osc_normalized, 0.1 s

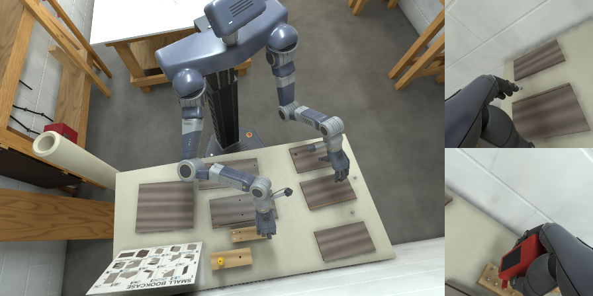R 638 -175 989, 3 3 -100, 94 -34 2, 35, tips 8 23 123, 24 71 125, 5 75 125, -13 62 121, -28 68 109. L 568 190 1000, 0 0 -100, -100 0 0, 96, tips 15 12 123, 21 -106 124, 4 -106 125, -13 -107 122, -28 -104 102. Base. Camera 664 -317 2031, -38 12 -91, 47 88 -8

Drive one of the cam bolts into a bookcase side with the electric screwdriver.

[0.001, 0.000, -0.004, 0.000, 0.000, 0.000, 0.58, 0.000, 0.000, 0.000, 0.000, 0.000, 0.000, 0.000, 0.000, 0.000, 0.000, 0.013, 0.003, 0.000, 0.000, 0.000, 0.000, 0.000, 0.000, 0.000, 0.000, 0.000, -1.00, 0.000, 0.000, 0.000, 0.000, 0.000, 0.000, 0.000, 0.000, 0.000, 0.000, 0.000, 0.000, 0.000, 0.000, 0.000, 0.000, 0.000, 0.000]
